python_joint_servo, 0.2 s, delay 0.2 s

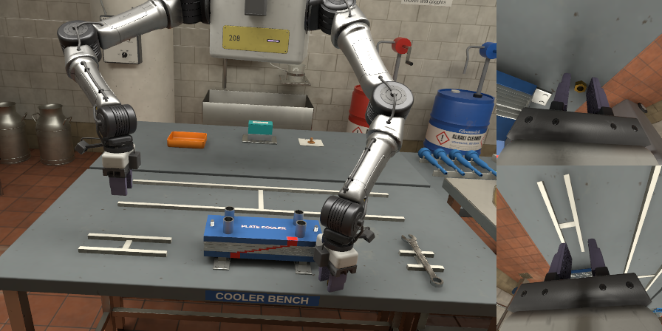R joints 69 39 -101 87 74 -66 -49, 531 -228 152, 1 0 -100, -98 -21 0, 30. L joints 52 31 -87 51 73 -57 -31, 560 314 12, 0 0 -100, 83 56 0, 29. Torso joints 572. Base. Camera 1331 266 606, -90 -19 -39, -23 97 5
right.servo_j([1.210, 0.676, -1.757, 1.515, 1.283, -1.154, -0.852])
right.gripper.move(0.030)
left.servo_j([0.903, 0.536, -1.524, 0.895, 1.280, -0.988, -0.548])
left.gripper.move(0.029)
torso.move(0.572)
base.move(0.000, 0.000, 0.000)

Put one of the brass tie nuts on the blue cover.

right.servo_j([1.209, 0.677, -1.757, 1.515, 1.282, -1.153, -0.852])
left.servo_j([0.901, 0.534, -1.524, 0.892, 1.280, -0.987, -0.549])
left.gripper.move(0.000)
